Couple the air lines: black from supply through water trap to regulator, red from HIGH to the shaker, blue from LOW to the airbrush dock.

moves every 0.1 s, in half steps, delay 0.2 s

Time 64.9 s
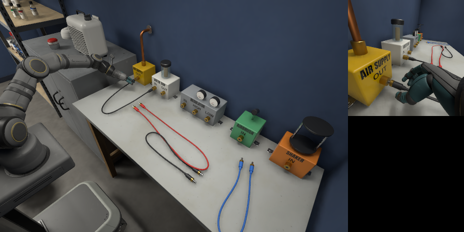C543 R437648486543577548575500434025t513519604i517560606m504555594e363590412

Rm500506506
Rm500504504
R501500497
R501502497m500502502
R501502497501500502500
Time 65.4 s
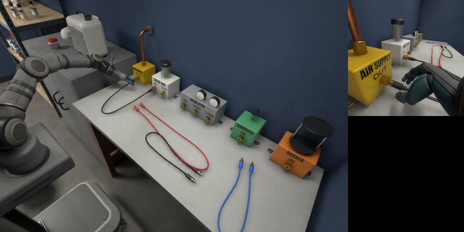C543 R437648486543577548575500434030t513519604i517560606m504563604e363590412

Rm500502501
hold
hold
Rt501507500i501495500m500494500
Rt500509500i501492499m499495501
Rt501509500i501492499m499493499
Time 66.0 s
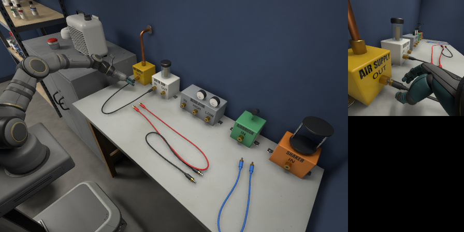C543 R437648486542577548575500434031t512519604i517560606m504566605e363590412

Rt501509500i500492498m500492498
Rt501510499i499492498m500492498
Rt501511498i499492498m500493499
Rt501514496i499492497m500493499
Rt501515495i499491496m501493498
